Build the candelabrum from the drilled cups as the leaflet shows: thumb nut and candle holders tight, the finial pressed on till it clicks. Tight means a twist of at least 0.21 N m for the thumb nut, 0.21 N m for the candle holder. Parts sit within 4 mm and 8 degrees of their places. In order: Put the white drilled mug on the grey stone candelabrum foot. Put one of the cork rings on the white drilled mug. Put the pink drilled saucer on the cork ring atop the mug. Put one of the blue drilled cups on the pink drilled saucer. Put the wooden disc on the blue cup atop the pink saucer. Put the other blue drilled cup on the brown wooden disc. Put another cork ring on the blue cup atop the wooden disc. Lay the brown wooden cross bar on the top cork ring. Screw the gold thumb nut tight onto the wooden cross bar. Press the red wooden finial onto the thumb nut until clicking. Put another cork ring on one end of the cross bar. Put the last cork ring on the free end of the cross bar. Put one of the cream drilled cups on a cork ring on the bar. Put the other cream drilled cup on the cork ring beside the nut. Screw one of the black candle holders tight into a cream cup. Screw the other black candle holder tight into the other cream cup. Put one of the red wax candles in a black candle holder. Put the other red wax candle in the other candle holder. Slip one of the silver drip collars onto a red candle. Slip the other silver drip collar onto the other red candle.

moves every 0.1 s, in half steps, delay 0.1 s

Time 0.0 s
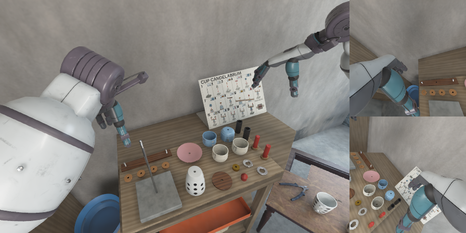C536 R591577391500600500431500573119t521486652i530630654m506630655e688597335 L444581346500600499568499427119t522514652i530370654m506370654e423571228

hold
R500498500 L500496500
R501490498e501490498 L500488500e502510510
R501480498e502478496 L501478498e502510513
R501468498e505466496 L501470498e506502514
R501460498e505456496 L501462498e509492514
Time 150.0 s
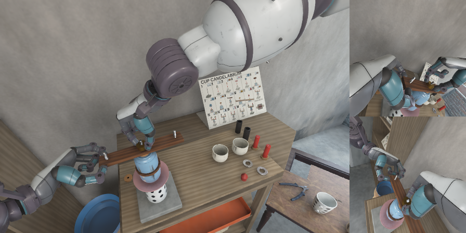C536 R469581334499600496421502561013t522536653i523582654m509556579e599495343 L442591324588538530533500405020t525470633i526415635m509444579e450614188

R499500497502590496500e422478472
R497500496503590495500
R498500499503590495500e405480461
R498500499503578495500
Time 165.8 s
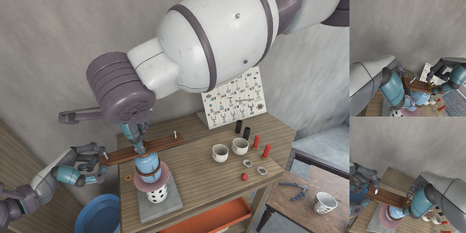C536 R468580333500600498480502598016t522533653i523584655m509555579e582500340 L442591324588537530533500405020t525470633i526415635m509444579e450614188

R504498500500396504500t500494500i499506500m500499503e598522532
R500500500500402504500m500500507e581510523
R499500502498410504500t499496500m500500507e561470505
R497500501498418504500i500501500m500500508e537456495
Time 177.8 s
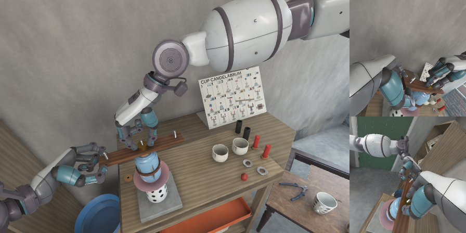C536 R469581334500600497400500491013t522535652i523582655m509555579e605504347 L442591324588537530533500406020t525470633i526415635m509444579e450614188

R504502500500562500500e492444485
R504502500503564499500e491486495
R504502502503568499500e492530507
R504502502501574498500e477536506
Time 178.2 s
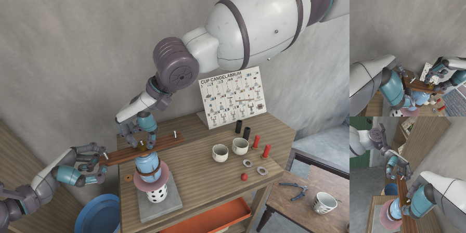C536 R469581334499600497404500529013t522536652i523582655m509556578e604498345 L442591324588537530533500406020t525470633i526415635m509444579e450614188

R502502501501582498500
R502502501502588496500
R503500499502590496500e421476474
R503502499501592494500 L498500499
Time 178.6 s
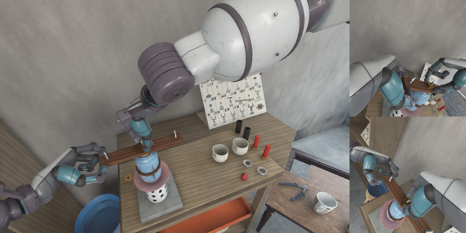C536 R469581334498600496434501575013t523535652i523582655m509556578e597502345 L442591324588538530533500405020t525470633i526415635m509444579e450614188

R503502499501592494500t499506499e406480464
R503502499503572495500
R503500499502538496500
R503502499502512496500
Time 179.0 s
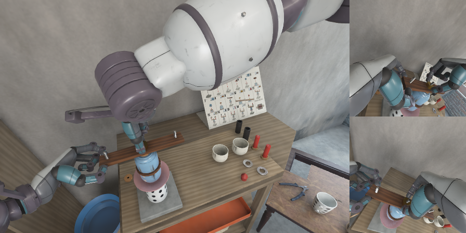C536 R469581334498600497487503599013t523534653i523581655m509556578e581499339 L442591324588538530533500405020t525470633i526415635m509444579e450614188

hold
hold
R503500499t499504499i501495499
R501498498t499500500i500501500
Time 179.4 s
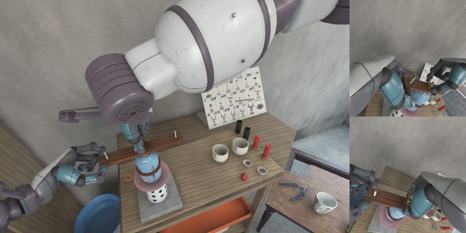C536 R469581334499600497492502600014t523534653i523581655m509556578e579499338 L442591324588538530533500405020t525470633i526415635m509444579e450614188

R501496498500498500500t500499500
R501496498500490500500
R501496498500456500500t500499500i499500500e540498514
R500498500502420501500t500498500i500501500
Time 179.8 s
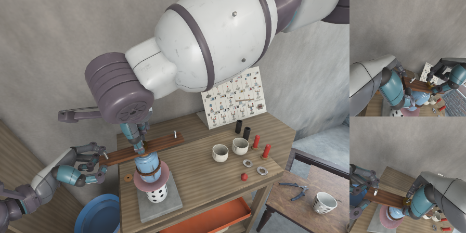C536 R469580334499600497490502599016t523533653i523583655m509556578e580499338 L442591324588538530533500405020t525470633i526415635m509444579e450614188

R502500501501400503500t500495500i500504500m500500501e595516535
R502502501500396504500t499494500i499506499m500499507
R502500501498402504500m500498509e582504521
R500500500498412504500m500499511e558478506
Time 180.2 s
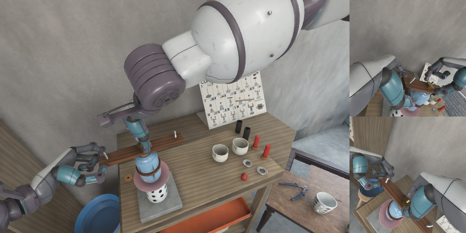C536 R469580334500600498427501569023t522528653i522588654m509555582e599501345 L442591324587538530533500406020t525470633i526415635m509444579e450614188

R497496501498420504500e539468498
R498498499498428504500m500501505
R501500503498434504500
R500502504498436504500
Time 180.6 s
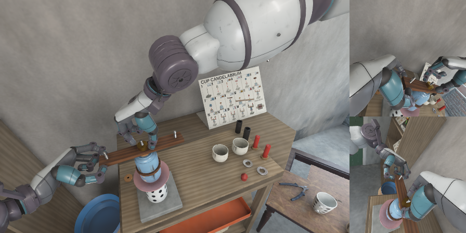C536 R469580333500600499404501527025t522527653i522590654m509554591e604498345 L442591323588538530533500405020t525470633i526415635m509444579e450614188

R498500504498436504500m500500501
R497500501499436502500e495572513
R496500498497434501500
R496500498497430501500
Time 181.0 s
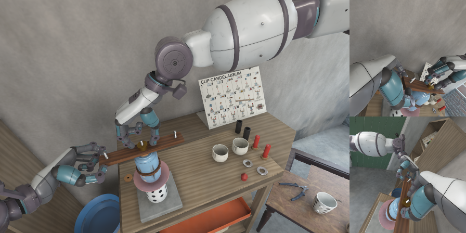C536 R469580334499600499402499482025t522527653i522590654m509554592e606511348 L442591324588538530533500406020t525470633i526415635m509444579e450614188

R498502499497422501500e451570499
R497502501500414500500
R497500501500404500500e410544482
R496502498500396500500
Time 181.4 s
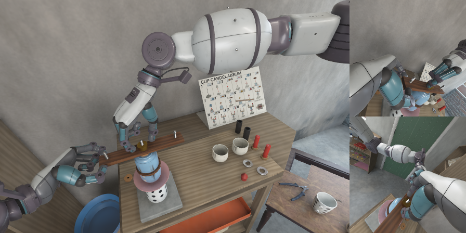C536 R469580334498600498430498428025t522527653i522590654m509554593e593527347 L442591324588538530533500406020t525470633i526415635m509444579e450614188

R496500498500392500500e377520459
R497500496501390498500
R497498496503388499500e373492441
R498502495502394496500
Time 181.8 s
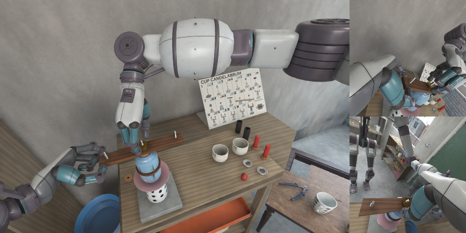C536 R469579334497600497498497400025t522527653i522590654m509554593e570530339 L442591324588538530533500405020t525470633i526415635m509444579e450614188

R497500496502428496500
R499500497502468496500
R502500501
hold
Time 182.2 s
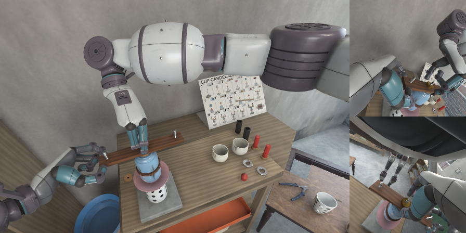C536 R468580333498600496539498408025t522527653i522590654m509554593e560529334 L442591324588537530533500405020t525470633i526415635m509444579e450614188

hold
R498500499501500498500
R498502499t499502500i500499500
R500504500t499504500i500497500
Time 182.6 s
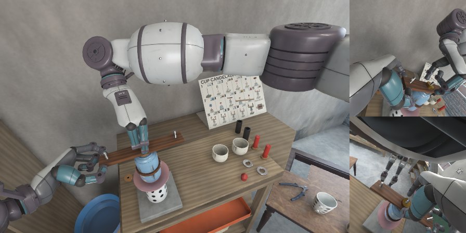C536 R468580333499600497539498408025t522527653i522590654m509554593e560529333 L442591324588538530533500406020t525470633i526415635m509444579e450614188

R500506500500502500500
Rt500504500
Rt500503500i500497500
R500500500t500503500
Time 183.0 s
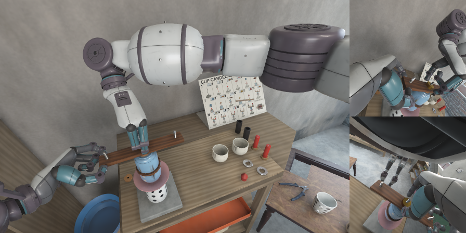C536 R468581333499600497539498408019t521531653i522587654m509554593e560529333 L442591324588538530533500406020t525470633i526415635m509444579e450614188

R500500500500502500500t500503500
Rt500499500i500497500
R500500500500502500500
Rt500498500i500497501
R500500500500516500500i500497500e515494510
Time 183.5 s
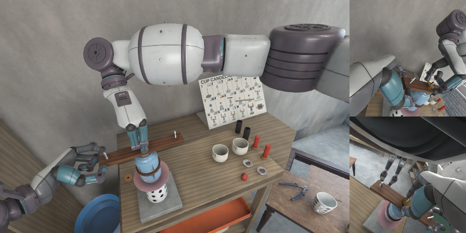C536 R468581333499600497537498407017t521531653i523584654m509554593e560530334 L442591324588538530533500406020t525470633i526415635m509444579e450614188

R502502501500546500500i500496500
R504500502500572500500i500495500
R504500502498586499500t500502500i500498500e591504546
R501498503498590499500t501506499i501496499m500500497
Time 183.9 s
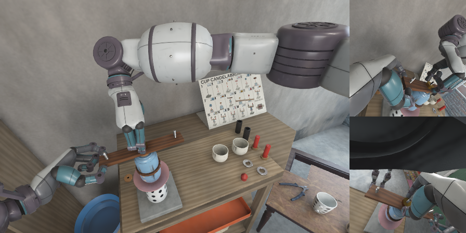C536 R469581333500600498511498401016t521531653i523581655m509554593e568530338 L442591324588538530533500406020t525470633i526415635m509444579e450614188

R499500502497590501500i501495498m500499496e603494541
R497500501498590504500t501506499i501493498
R499498502498590504500m500500496e602478529
R501498503499590502500t500505499m500500496
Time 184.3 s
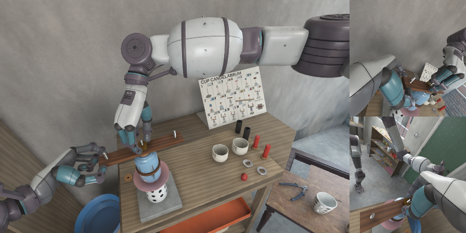C536 R469581333501600498451499413013t522533653i524581655m509554589e587528346 L442591324588538530533500406020t525470633i526415635m509444579e450614188

R501498503499588502500m500500496e583450515
R502500501498584504500m500500496
R502500501498576504500m500500496e551430502
R502500501499570502500m500501497
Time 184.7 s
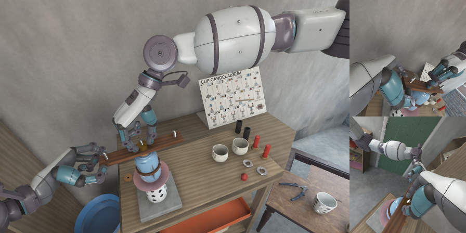C536 R469581333501600498410500457012t521534653i524581655m509554584e602519349 L442591324588537530533500406020t525470633i526415635m509444579e450614188

R503500504500566500500m500501498
R504500502502564501500e505416482
R504500502502562501500t501503500e496430482
R504500502500564500500e493474492 Lt499491496i501511496m500500499
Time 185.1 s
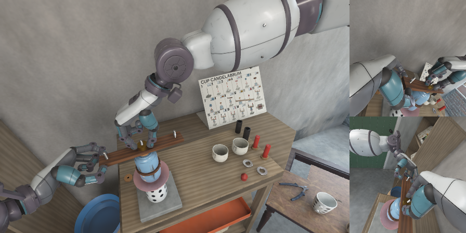C536 R468581333500600497400500503013t521535653i523582655m509555581e605503347 L442591324588537530533500406020t525470633i526415635m509444579e450614188

R504502502501570498500e493526505
R503502504501574498500e482546508
R503500504501582498500
R502502501501588498500
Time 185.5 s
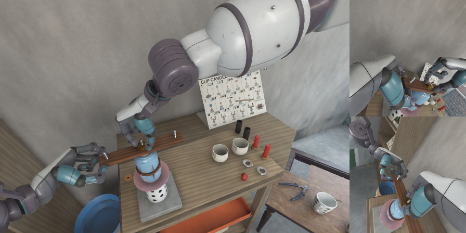C536 R469581333499600496412501548013t522536653i523583655m509555581e603504346 L442591324588538530533500406020t524469633i525415635m509444578e450614188

R503500499502590496500t499502499e425476476
R503502499503590495500
R504502500503592495500e409480467
R504502500503582495500
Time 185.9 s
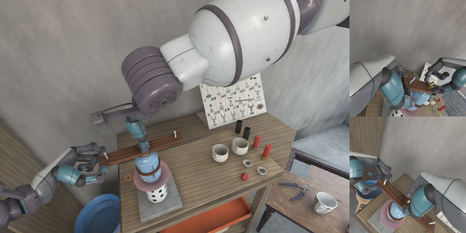C536 R468581334498600496456503590013t522535653i524582655m509555581e590503343 L442591324588538530533500406020t524469633i525415635m509444578e450614188

R504498497502550496500
hold
hold
hold
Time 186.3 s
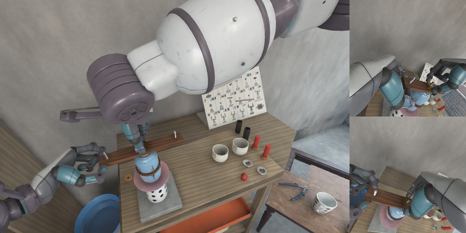C536 R469581334498600497492503600013t521534653i524582655m509555581e580502339 L442591324588538530533500406020t524469633i525415635m509444578e450614188

R499498497t501502500i500495499
R499496497t500501500i500499500
R499496497501498498500t500499500i500501500
R499494497500492500500
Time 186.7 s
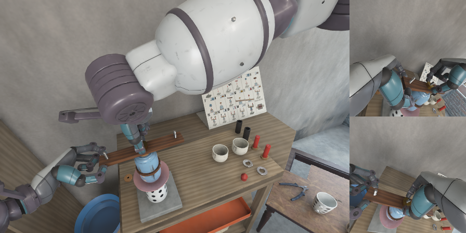C536 R469581334499600497492503600014t520534653i523582655m509555581e580502339 L442591324588538530533500406020t524469633i525415635m509444578e450614188

R499496497500464500500t500499500i500501500e533494511
R500496500502432501500t500498500
R500498500501414503500t500496500i500503500e584508529
R502500501500408504500t500495500i499506499m500499504
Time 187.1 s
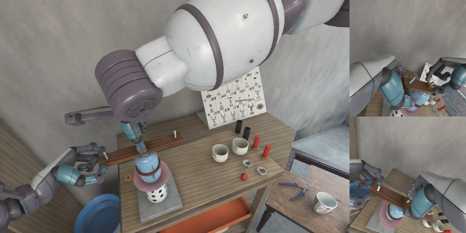C536 R468580333500600498469502595016t520533653i523584655m509555581e585501341 L442591324588538530533500406020t524469633i525415635m509444578e450614188

R500500500500406504500t501495500m500500507
R500502500498408504500i499503500m500499509e572524522
R500500500498416504500m500500507e554508513
R499496502498424504500i500499500m500500505
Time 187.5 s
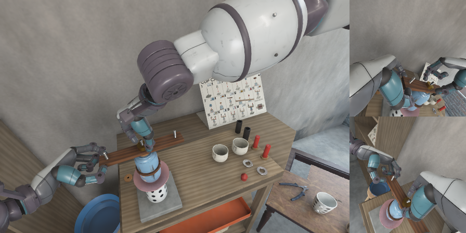C536 R469581333501600498418502557024t521528653i522590654m509554588e600505346 L442591324588538530533500406020t524469633i525415635m509444578e450614188

R499496502498440504500i500499500
R499500502498468504500
hold
R498500499499498502500
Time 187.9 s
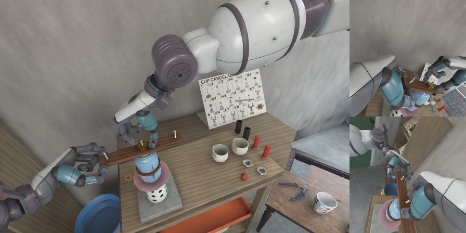C536 R469580334500600498402500520024t521527653i522589655m509554592e606508348 L442591324588538530533500406020t524469633i525415635m509444578e450614188

hold
hold
R498504499t500502501i500497500
R498508499t500504501i500495500
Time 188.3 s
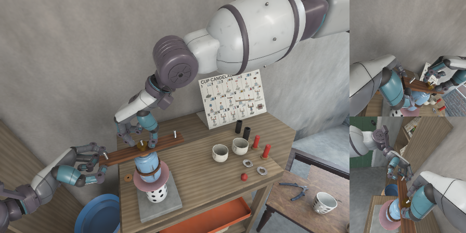C536 R468580334499600498402499519024t521527653i522589655m509554592e606509348 L442591324588538530533500406020t524469633i525415635m509444578e450614188

R498508499500502500500i500495500e496494498
Rt500505500i501495500
R498500499500502500500t500506500i501495500
Rt500505500i501495500
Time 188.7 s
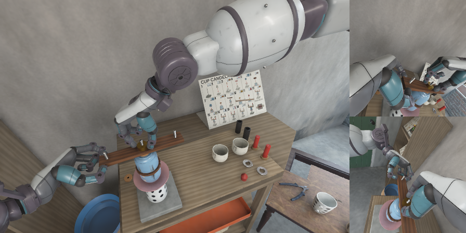C536 R468581334499600498402499520016t521532654i523583655m509554592e606508348 L442591324588538530533500406020t524469633i525415635m509444578e450614188

R500500500500502500500t500505500i500495500
Rt501506498i501494498m500500499
Rt501513496i502487496m500500496
R500500500500504500500t502519494i503481494
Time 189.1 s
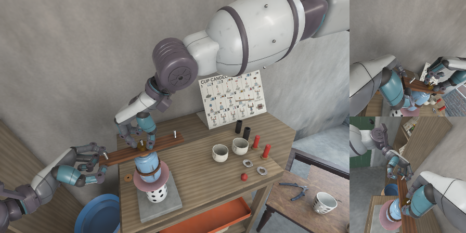C536 R468581334499600498402499521013t521534653i523581655m509554591e606508348 L442591324588538530533500406020t524469633i525415635m509444578e450614188

R498500499500522500500m500500496
R498500499498540499500m500500496
R498500499499552497500m500500496e476474490
R500500500501558498500m500500496
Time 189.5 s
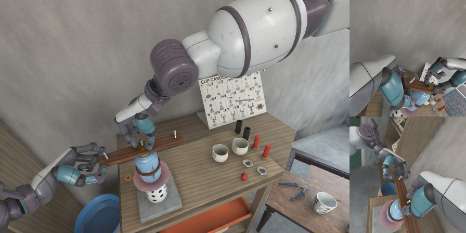C536 R468581333499600497408500538012t519535653i524580654m509554586e605507347 L442591324588538530533500406020t524469633i525415635m509444578e450614188

R500500500501560498500
R500500500501560498500t506519495m500500496e456478485
R502500501502560496500
R501500498502560496500m500500496e445476480
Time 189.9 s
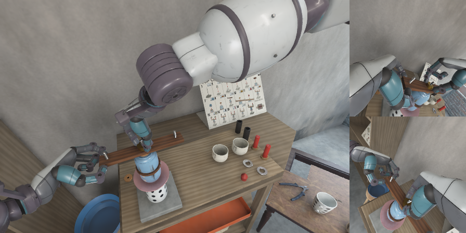C536 R468581334498600497431501572012t518535653i524580654m509554582e598502345 L442591324588538530533500406019t524469633i525415635m509444578e450614188

R501500498500560496500
R501500498500560496500t507518495m500501498
R501500498500560496500e438488476
R501500498499556497500
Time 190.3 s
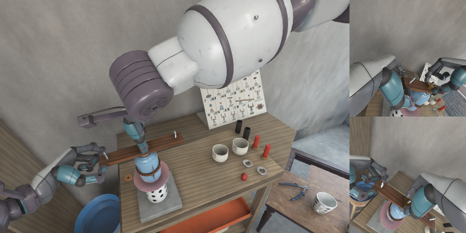C536 R468581334498600497466502594012t518535653i524580655m509555579e587500341 L442591324588538530533500406019t524469633i525415635m509444578e450614188

R501500498501538498500
Rt509519495
hold
R502498496499500497500
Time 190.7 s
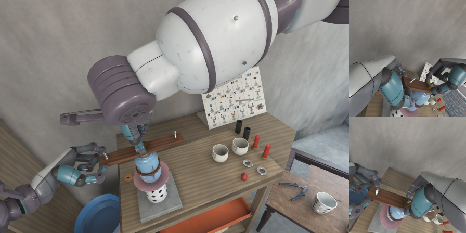C536 R468581334498600498487502599012t518535653i524580654m509555579e580499338 L442591324588538530533500406019t524469633i525415635m509444578e450614188

hold
Lt501491497
Rt507514497i501487497
R502498496t502505499i500496499
R502496496t500499500i500501500
R504494497
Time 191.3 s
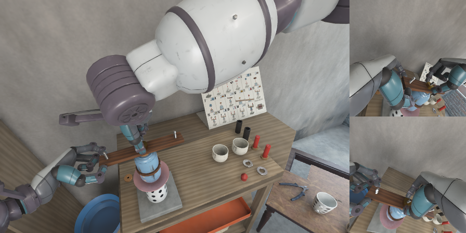C536 R468581333499600498487502599013t518535653i524582655m509555579e580499338 L442591324588538530533500405020t524469633i525415635m509444578e450614188

R504494497498498499500t500499500
Rt500499500i500500499
R501498498500492500500t500496500i500501499
R500498500499468502500t501493500i499505499m500499504e530500512
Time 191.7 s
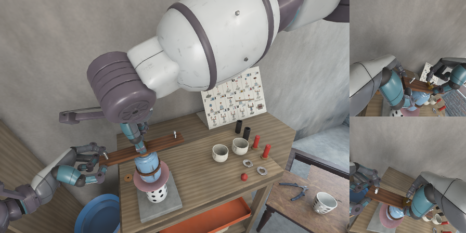C536 R469580333499600497486503599015t518534653i524584655m509555579e580498338 L442591324588538530533500406020t524469633i525415635m509444578e450614188

R500498500501438503500t502494500i498506500m500498508
R502500501501420503500t502496500i498506500m500498509e578508528
R503500499501414503500t502498500i499502500m499500508
R500498500499414502500m499501506
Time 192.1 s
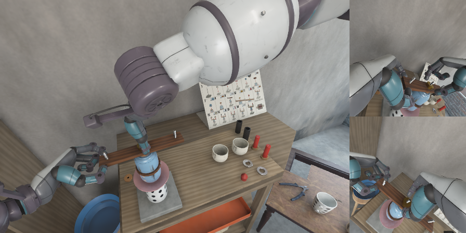C536 R469580333500600498446502584024t520527653i522590654m509553587e590499342 L442591324588538530533500406020t524469633i525415635m509444578e450614188

R499500502498420504500m500501505e567528522
R499500502498448504500
R501498503498478504500
hold
